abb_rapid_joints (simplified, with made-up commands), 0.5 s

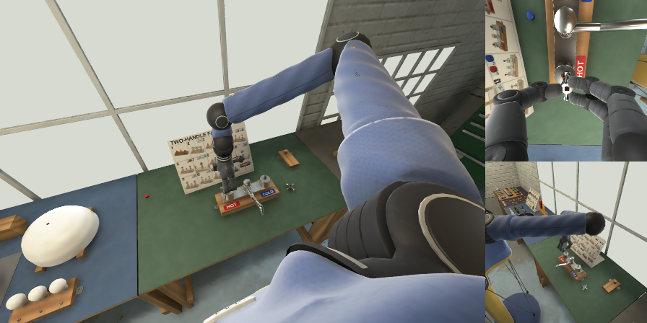R joints 99 52 -119 123 -68 -7 -6, 598 -290 158, 0 1 -100, -97 25 0, 9, tips 0 -17 159, 15 12 160, -15 16 161. Torso joints 880. Base. Camera 124 -54 848, 58 -40 -71, -57 -82 0
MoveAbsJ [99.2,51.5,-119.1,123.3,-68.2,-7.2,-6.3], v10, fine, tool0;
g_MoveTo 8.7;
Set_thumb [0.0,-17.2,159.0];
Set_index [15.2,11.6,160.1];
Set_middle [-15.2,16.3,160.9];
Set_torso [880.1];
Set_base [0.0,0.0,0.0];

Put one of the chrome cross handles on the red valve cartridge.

MoveAbsJ [98.3,51.9,-119.2,122.5,-67.7,-8.3,-6.2], v30, fine, tool0;
g_MoveTo 0.0;
Set_thumb [0.0,-11.6,156.0];
Set_index [15.2,11.7,160.6];
Set_middle [-15.2,8.8,156.6];
